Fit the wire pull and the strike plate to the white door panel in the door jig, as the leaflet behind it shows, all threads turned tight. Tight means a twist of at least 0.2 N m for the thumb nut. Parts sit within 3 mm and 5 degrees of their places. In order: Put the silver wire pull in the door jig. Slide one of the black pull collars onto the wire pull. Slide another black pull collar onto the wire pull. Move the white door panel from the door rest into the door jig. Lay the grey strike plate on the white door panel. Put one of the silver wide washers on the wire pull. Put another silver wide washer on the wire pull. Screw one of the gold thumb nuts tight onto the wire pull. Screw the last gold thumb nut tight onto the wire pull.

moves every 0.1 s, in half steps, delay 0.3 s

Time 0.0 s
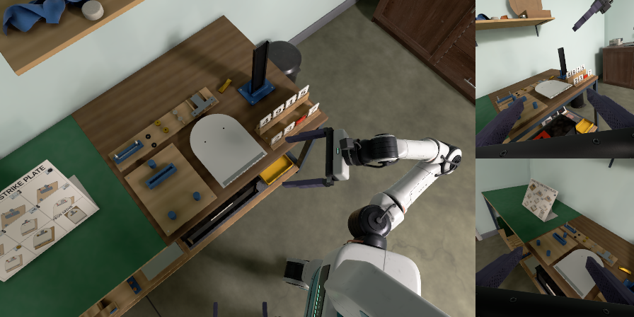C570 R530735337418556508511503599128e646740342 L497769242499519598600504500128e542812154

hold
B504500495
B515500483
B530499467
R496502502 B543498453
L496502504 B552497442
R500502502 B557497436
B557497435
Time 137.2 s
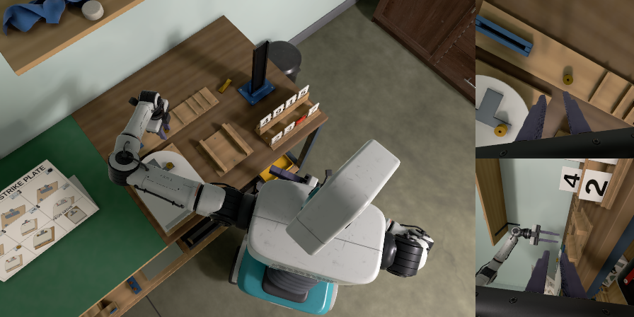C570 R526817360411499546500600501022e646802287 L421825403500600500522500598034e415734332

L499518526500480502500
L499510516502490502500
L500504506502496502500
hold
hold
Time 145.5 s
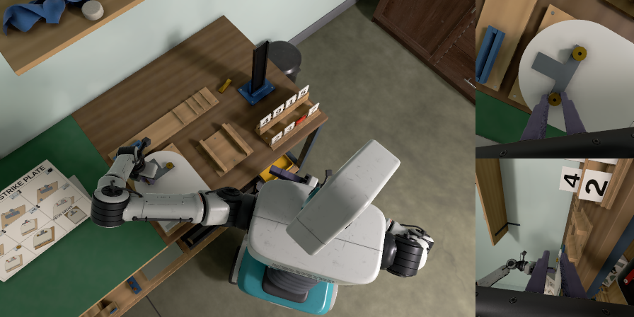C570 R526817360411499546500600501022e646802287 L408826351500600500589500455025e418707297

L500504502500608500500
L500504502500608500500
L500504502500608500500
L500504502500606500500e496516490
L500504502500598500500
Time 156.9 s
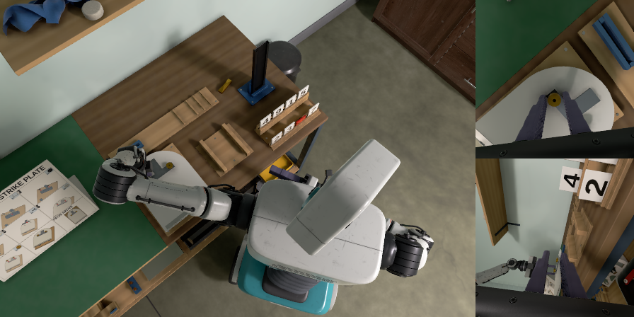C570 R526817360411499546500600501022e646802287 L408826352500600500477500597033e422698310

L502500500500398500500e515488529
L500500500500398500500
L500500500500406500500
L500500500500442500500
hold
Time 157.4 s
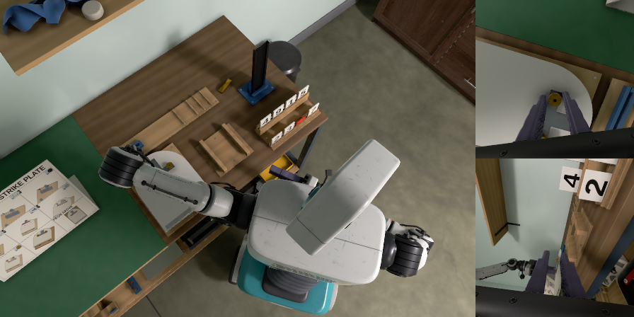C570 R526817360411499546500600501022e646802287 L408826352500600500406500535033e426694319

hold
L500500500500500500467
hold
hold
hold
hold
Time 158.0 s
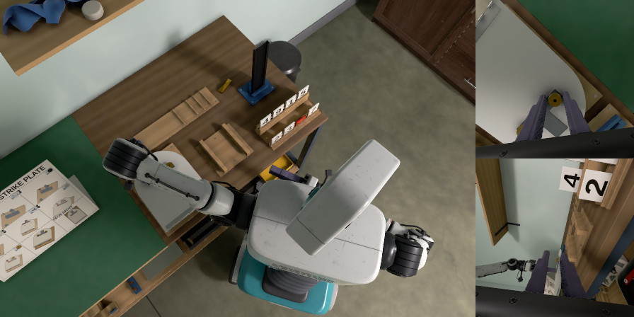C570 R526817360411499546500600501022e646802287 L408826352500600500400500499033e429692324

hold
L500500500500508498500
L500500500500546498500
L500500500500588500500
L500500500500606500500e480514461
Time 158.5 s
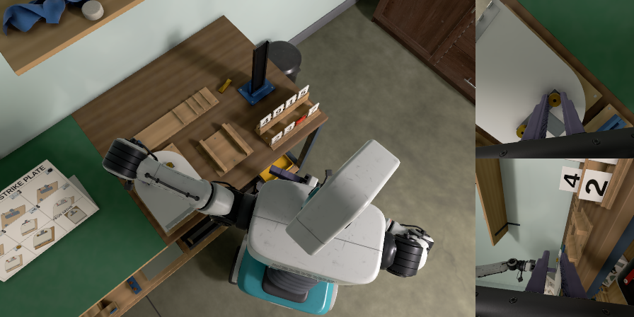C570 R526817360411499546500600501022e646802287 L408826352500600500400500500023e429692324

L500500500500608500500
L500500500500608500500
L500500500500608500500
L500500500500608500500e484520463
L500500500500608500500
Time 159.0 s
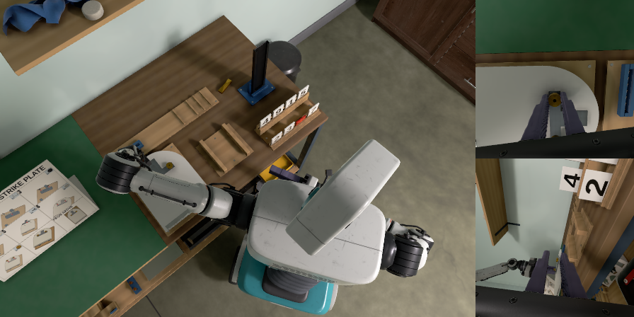C570 R526817360411499546500600501022e646802287 L408826352500600500435500576023e425695316

L500500500500608500500
L500500500500608500500
L500500500500608500500
L500500500500608500500e489520471
L500500500500608500500
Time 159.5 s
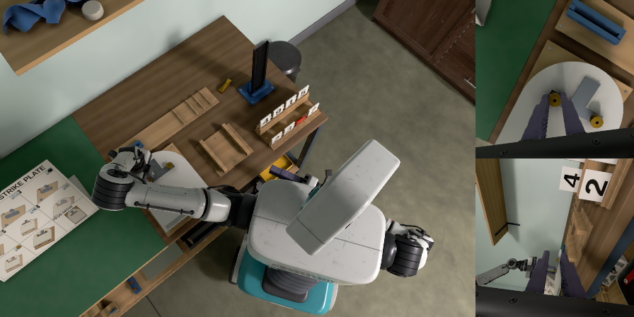C570 R526817360411499546500600501022e646802287 L408827352500600500533500594023e421700307

L500500500500608500500
L500500500500608500500
L500500500500608500500
L500500500500608500500e495518482
L500500500500608500500
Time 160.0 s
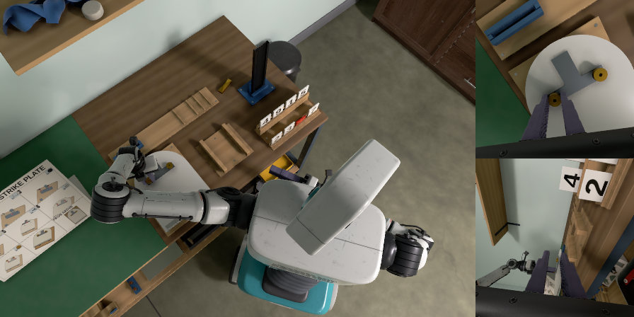C570 R526817360411499546500600501022e646802287 L408827352500600500598500519023e418705301

L500500500500608500500
L500500500500608500500
L500500502500608500500e495516488
L500500502500608500500
L500500500500610500500
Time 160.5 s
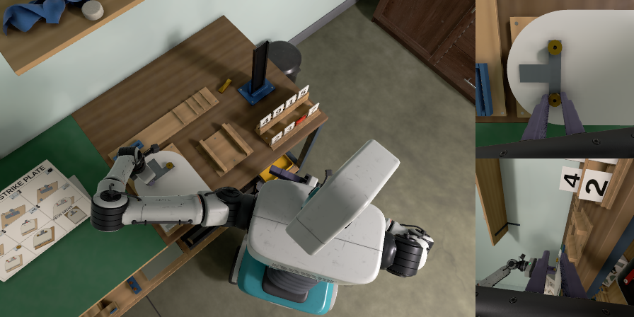C570 R526817360411499546500600501022e646802287 L408827352500600500566500425023e417709296

L500500500500610500500
L500500500500608500500e496514490
L500500500500600500500
L500500500500562500500
L500500500500522500500
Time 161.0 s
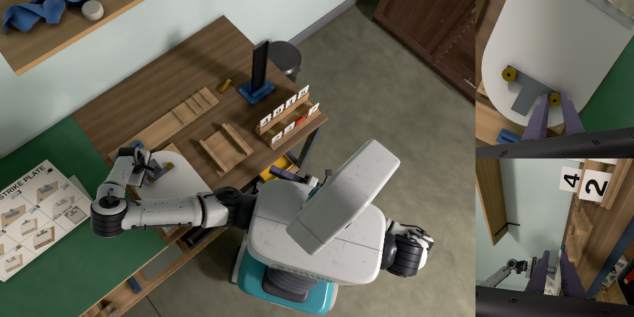C570 R526817360411499546500600501022e646802287 L408827352500600500459500409023e416713293

hold
hold
L500500500500498500510
hold
L500500500500500500500
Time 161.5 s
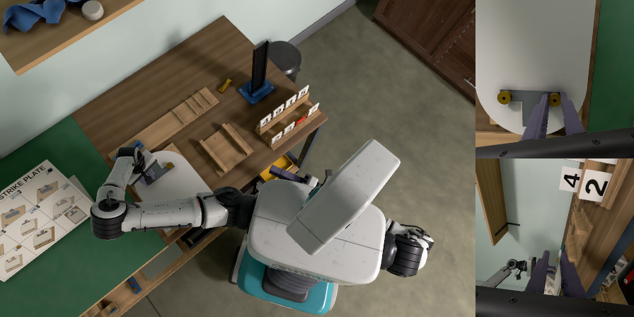C570 R526817360411499546500600501022e646802287 L408827352500600500435500424023e416714292

hold
hold
hold
L500500500500492500500
L500500500500456500500
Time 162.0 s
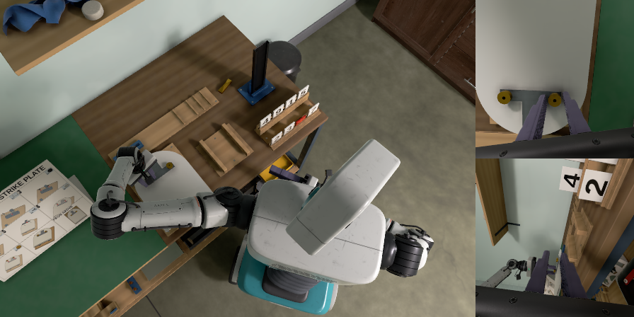C570 R526817360411499546500600501022e646802287 L408827352500600500436500423033e416714292

L500500500500418500500e502496504
L500500502500402500500
L500500500500398500500
L500500500500398500500
L500500500500398500500e502492506
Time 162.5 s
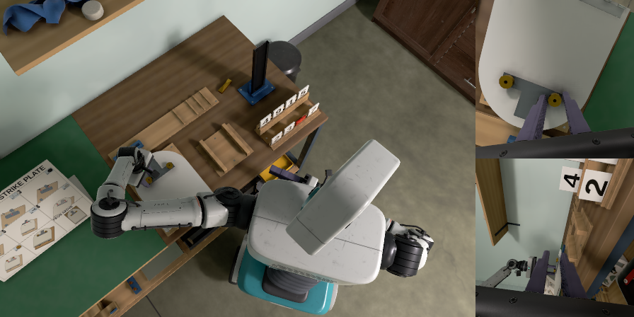C570 R526817360411499546500600501022e646802287 L408827352500600500473500404033e416713293

L500500500500398500500
L500500500500398500500
L500500500500398500500
L500500500500398500500
L500500500500398500500e504490508
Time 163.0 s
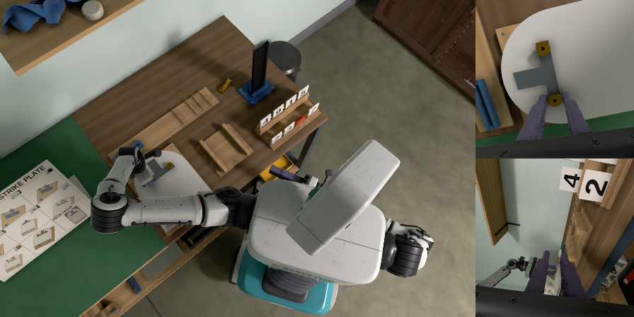C570 R526817360411499546500600501022e646802287 L408827352500600500572500431033e417709297

L500500502500398500500
L500500500500398500500
L500500500500398500500
L500498500500398500500e505486514
L500500500500398500500
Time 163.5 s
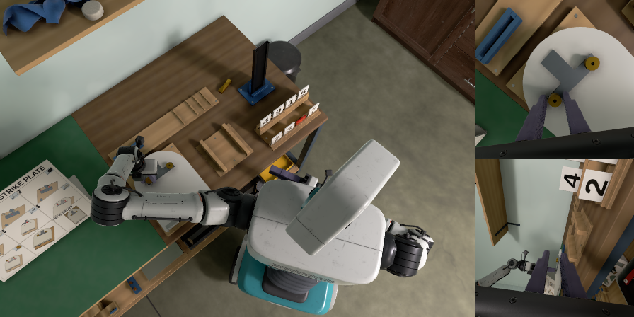C570 R526817360411499546500600501022e646802287 L408827352500600500598500522033e418706300

L500500500500398500500
L500500500500398502500e509484520
L500500500500398502500
L502500500500398500500
L500500500500398500500
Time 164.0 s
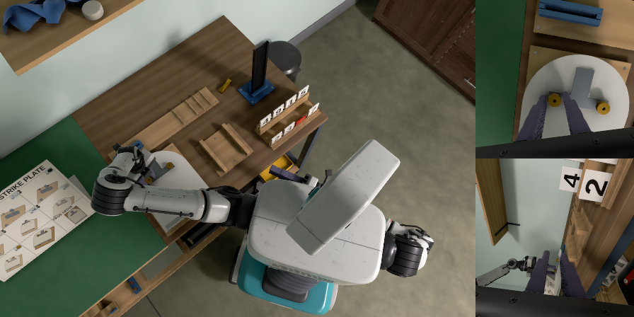C570 R526817360411499546500600501022e646802287 L408827352500600500545500589033e420702304

L500500500500398500500
L500500500500398500500e511486525
L500500500500398500500
L500500500500398500500
L500500500500398500500
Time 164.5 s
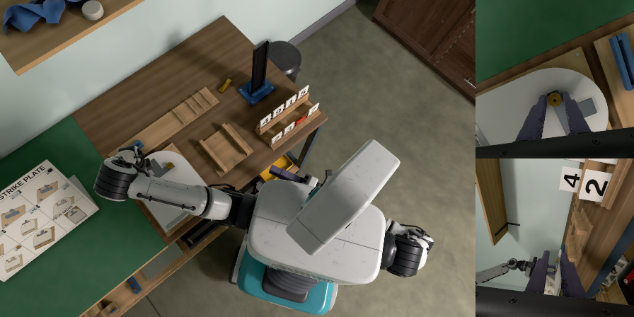C570 R526817360411499546500600501022e646802287 L408827352500600500451500587033e423697312

L500500500500398500500
L500500500500406500500
L500500500500442500500
hold
hold
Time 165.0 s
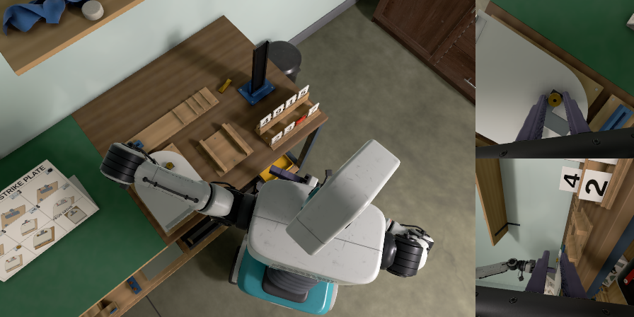C570 R526817360411499546500600501022e646802287 L408827352499600500400499499033e428693323

L500500500500502498467
hold
L500500500500500500500
hold
hold
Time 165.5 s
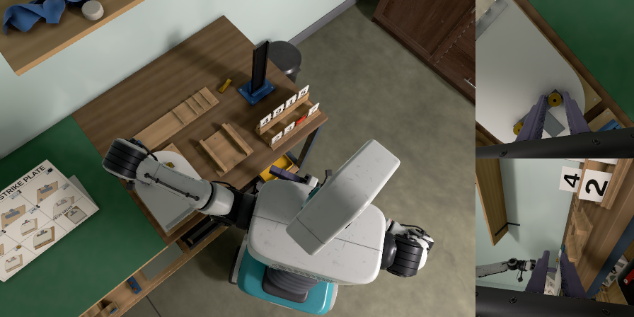C570 R526817360411499546500600501022e646802287 L408827352500600500400500491033e428693324

hold
L500500500500508500500
L500500500500546500500
L500500500500588500500
L500500500500606500500
L500500500500608500500
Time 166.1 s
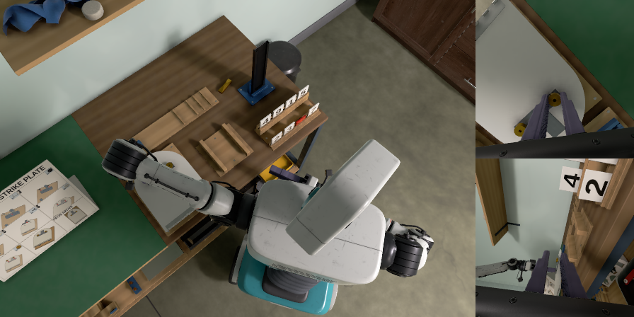C570 R526817360411499546500600501022e646802287 L408827352500600500400500498023e428693323

L500500500502608500500e482516459
L500500500502606500500
L500500500500606500500
L500500500500608500500e484520463
L500500500500608500500
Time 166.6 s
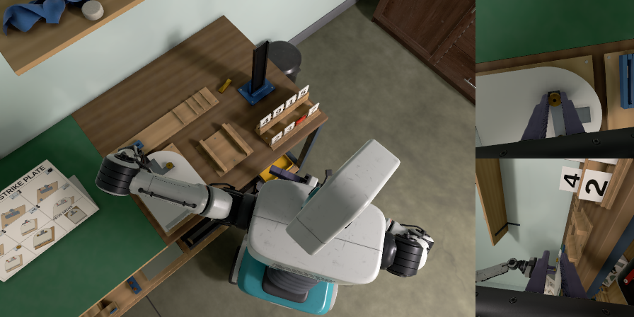C570 R526817360411499546500600501022e646802287 L408827352500600500445500584023e424696315

L500500500500608500500
L500500500500608500500
L500500502500608500500
L500500502500608500500e489524473
L500500502500608500500
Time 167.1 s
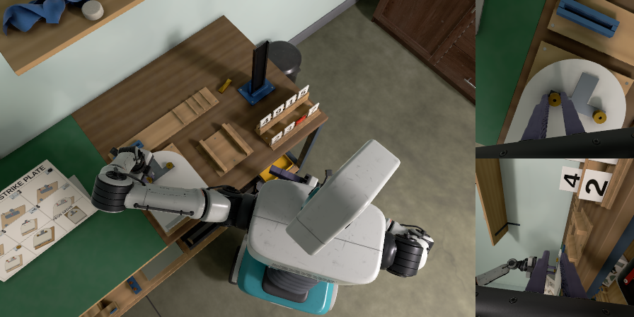C570 R526817360411499546500600501022e646802287 L408827352500600500544500590023e420701306

L500500502500608500500
L500500502500610500500
L500500502500610500500
L500500502500608500500
L500500502500608500500e495518484
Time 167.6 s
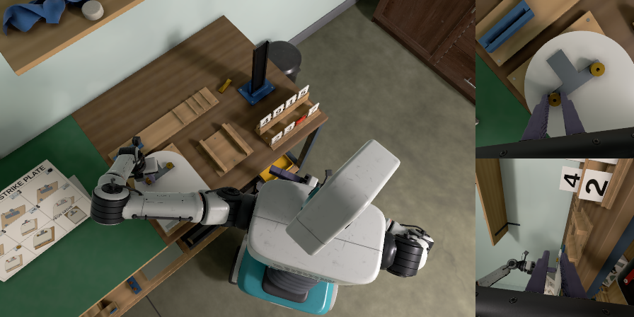C570 R526817360411499546500600501022e646802287 L408827351500600500600500497023e418706299

L502500502500608500500
L502500502500608500500
L502500502500608500500
L502500502500608500500
L502500502500608500500e494518490
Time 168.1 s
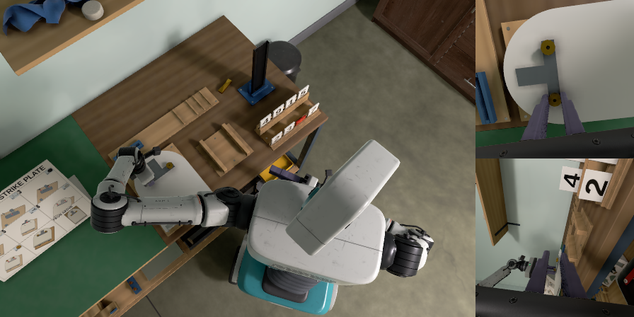C570 R526817360411499546500600501022e646802287 L408827351500600500557500418023e417710296

L502500500500608500500
L502500500500602500500
L502500500500562500500
L502500500500520500500
hold
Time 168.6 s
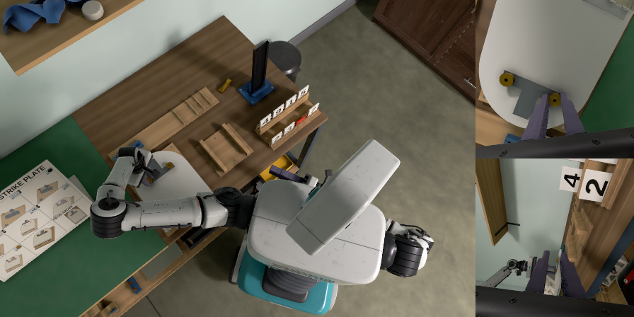C570 R526817360411499546500600501022e646802287 L408827352500600500458500409023e416713293

hold
L502500500500500500510
hold
hold
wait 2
L498500500
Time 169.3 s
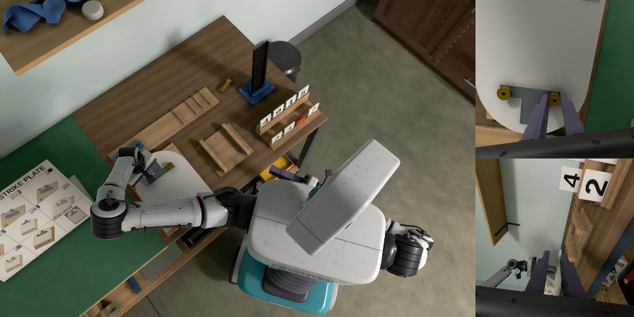C570 R526817360411499546500600501022e646802287 L408827352500600500443500418033e416713293

L498500500500476500500
L500500500500434500500
L500500500500408500500e502494506
L500500500500400500500
L500500500500398500500
L500500500500398500500
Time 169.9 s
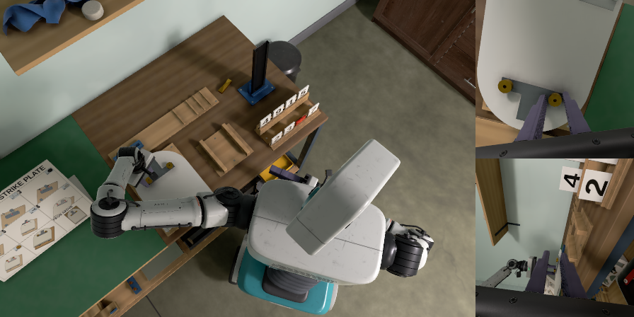C570 R526817360411499546500600501022e646802287 L408827352500600500463500407033e416712294

L500500500500398500500e502492506
L500500500500398500500
L500500500500398500500
L500500500500398500500
L500500500500398500500
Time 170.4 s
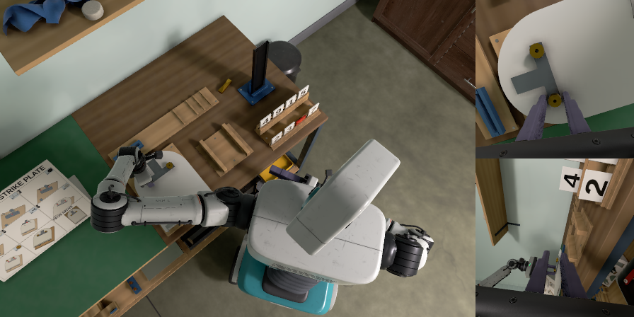C570 R526817360411499546500600501022e646802287 L408827352500600500564500423033e417709297

L500498500502398500500e504492506
L500498500500396500500
L500500500500398500500
L500500500500398500500
L500500500500398500500
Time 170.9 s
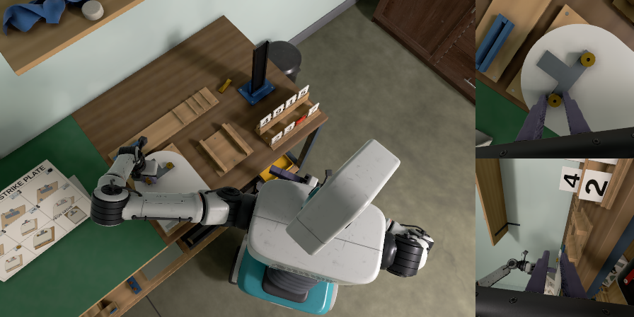C570 R526817360411499546500600501022e646802287 L408827352500600500599500511033e418706300

L500500498500398500500
L500500500500398500500
L500500500500398500500e507486518
L500500500500398500500
L500500500500398500500
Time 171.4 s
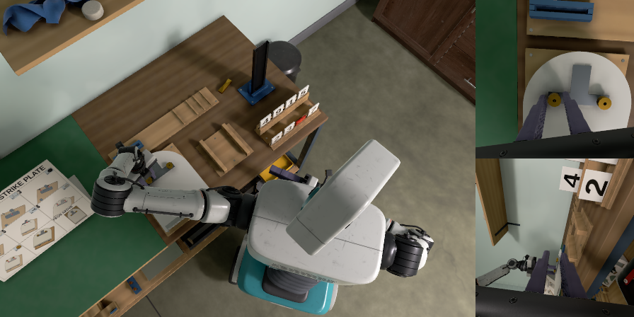C570 R526817360411499546500600501022e646802287 L408827352500600500555500584033e419702304

L500500500500398500500
L500500500500398500500
L500500500500398500500e513486529
L500498500500422500500
L500500500500464500500
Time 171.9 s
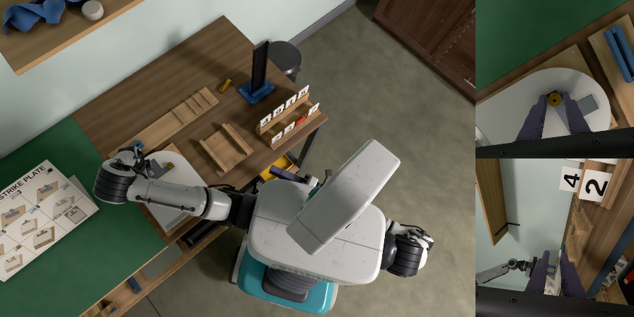C570 R526817360411499546500600501022e646802287 L408827352500600500461500592033e422698311

hold
hold
hold
L500500500500500500467
hold
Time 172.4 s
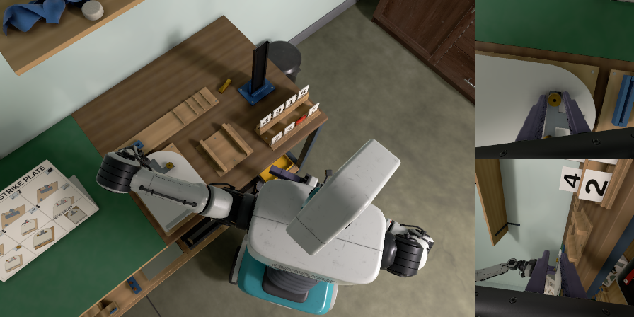C570 R526817360411499546500600501022e646802287 L408827352500600500418500557033e425695316

hold
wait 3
L500500500500524500500
L500500500500568500500
L500500500500596500500
L500500500500604500500e486520463
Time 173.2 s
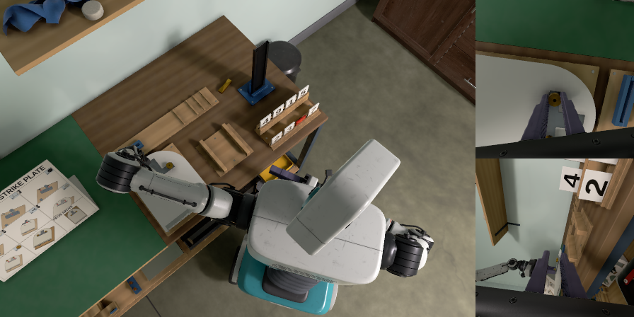C570 R526817360411499546500600501022e646802287 L408827352500600500419500559023e424695316

L500500500500606500500
L500500500500606500500
L500500500500606500500
L500500500500606500500
L500500500500606500500
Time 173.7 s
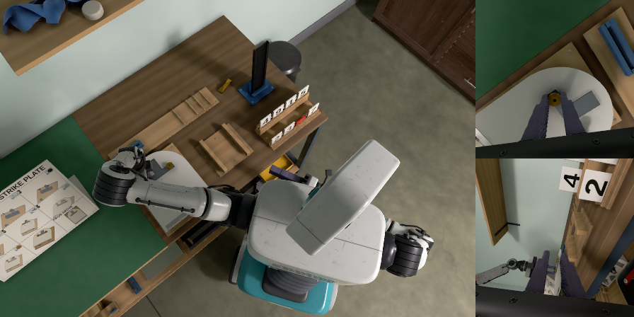C570 R526817360411499546500600501022e646802287 L408827352500600500499500600023e421700307

L500500502500606500500e489520475
L500500502500604500500
L500500502500604500500
L500500502500606500500
L500500502500606500500
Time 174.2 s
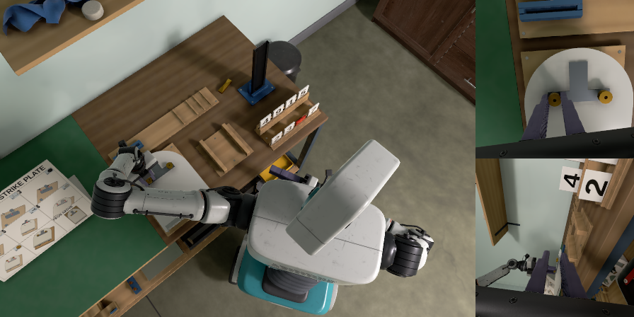C570 R526817360411499546500600501022e646802287 L408827352500600500579500562023e419704302

L500500502500606500500e495516482
L500500502500606500500
L500500502500606500500
L500500502500606500500
L500500502500606500500e497512486
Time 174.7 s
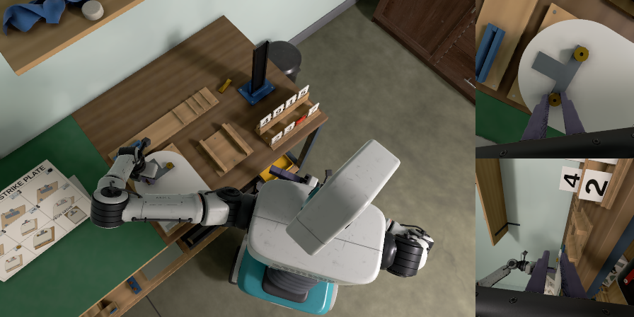C570 R526817360411499546500600501022e646802287 L408827351500600500590500457023e417709297

L502500502500606500500
L502500502500606500500
L500500500500608500500
L500500500500584498500e496512490
L500500500500540500500
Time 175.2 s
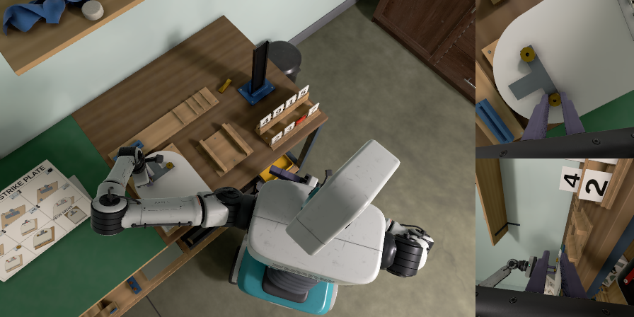C570 R526817360411499546500600501022e646802287 L408827352500600500522500402023e416712295

L500500500500512500500
hold
hold
L500500500500540500500
L500500500500576500500
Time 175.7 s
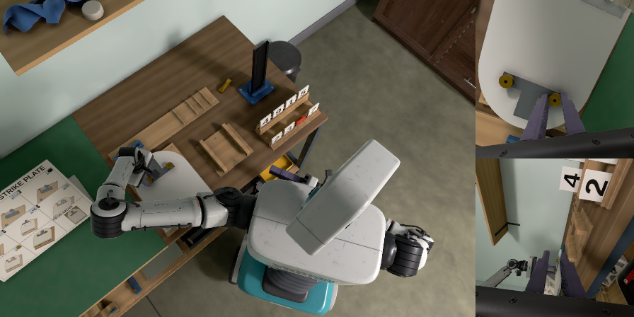C570 R526817360411499546500600501022e646802287 L408827352500600500465500406025e416713293

L500500500500574500500
L500500500500560500500
L500500500500544500500e498508494
L500500500500530500500
L500500500500518500500
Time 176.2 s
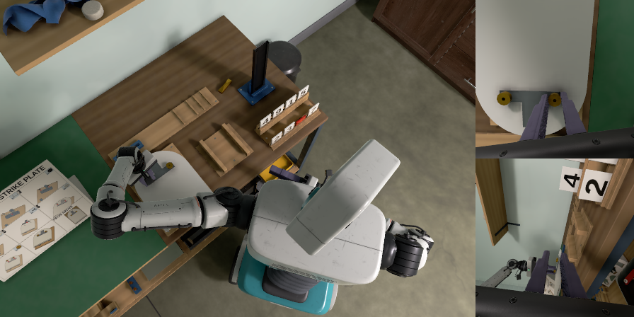C570 R526817360411499546500600501022e646802287 L408827352500600500430500429025e416714293

hold
hold
L500500500500500500526
hold
hold
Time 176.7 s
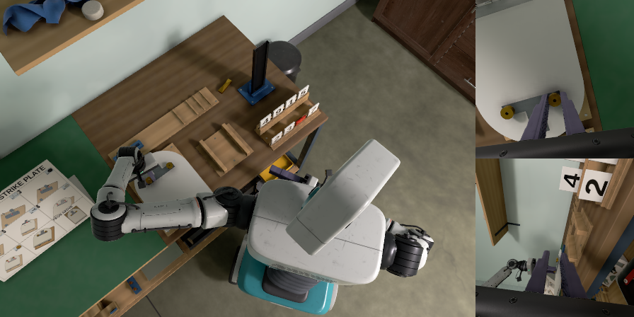C570 R526817360411499546500600501022e646802287 L408827352500600500414500448024e415715292

hold
hold
hold
L500496500
L500472500
L500446498
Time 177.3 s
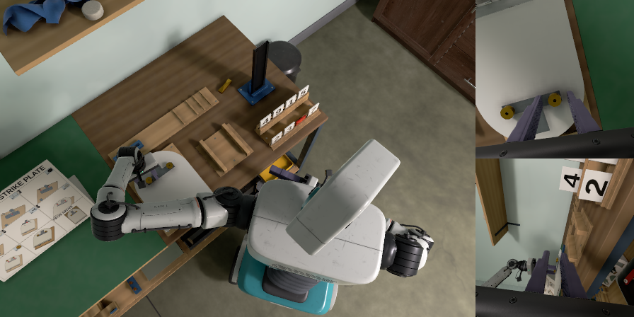C570 R526817360411499546500600501022e646802287 L408827352500600500414500448050e415715292

L501428488
L503418476
L504416468e531474443
L504422466
L503440472
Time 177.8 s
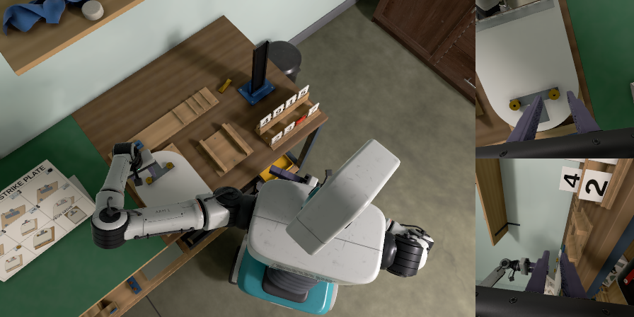C570 R526817360411499546500600501022e646802287 L408814350500600500414500448050e418711287

L503458482
L500478492
hold
hold
L500502500
